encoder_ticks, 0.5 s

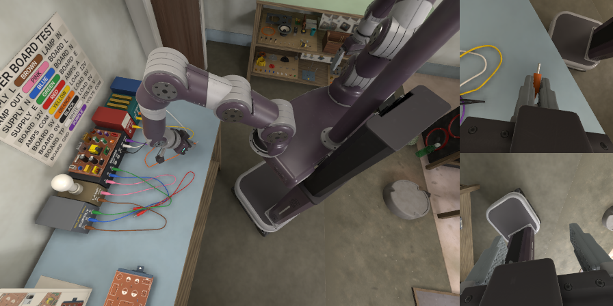R joints 52 -16 33 131 0 32 -31, 189 -353 226, 0 0 -100, -35 -94 0, 94. L joints 56 55 -4 116 -151 -41 13, 279 390 82, 5 -49 -87, -100 -10 0, 11. Torso joints 763. Base. Camera -148 513 872, 35 -27 -90, -56 -83 4
2638,1863,2428,3536,2045,2413,1692,94,2687,2673,1997,3365,327,1582,2196,11,763,0,0,2048

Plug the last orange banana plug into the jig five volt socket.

2639,1863,2428,3536,2045,2413,1691,94,2748,2606,2005,3419,451,1599,2257,0,763,0,0,2048
